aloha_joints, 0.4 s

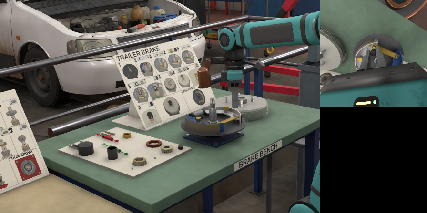R joints 24 -23 124 0 79 -47, 390 -144 922, 0 0 -100, -40 92 0, 17. Camera -313 1446 1466, 51 -81 -30, -85 -52 -5
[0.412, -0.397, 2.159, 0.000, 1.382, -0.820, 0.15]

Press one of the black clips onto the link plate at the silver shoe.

[0.413, -0.395, 2.184, 0.000, 1.352, -0.821, 0.00]
